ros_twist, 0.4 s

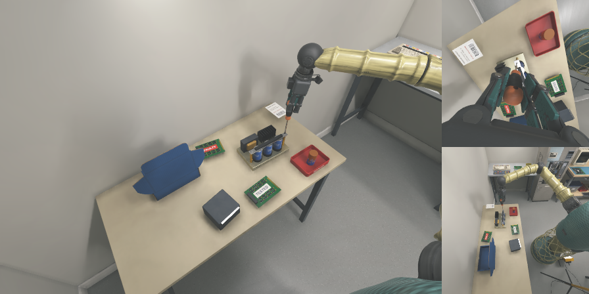R 719 -514 295, 8 6 -99, -68 74 -1, 31. Base. Camera 290 169 970, 53 -35 -77, -63 -77 -9

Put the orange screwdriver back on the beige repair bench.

twist: {linear: {x: -0.004, y: 0.017, z: 0.107}, angular: {x: 0.01, y: -0.02, z: 0.15}}
gripper: {position: 0.000}
cmd_vel: {linear: {x: 0.000, y: 0.000}, angular: {z: 0.000}}
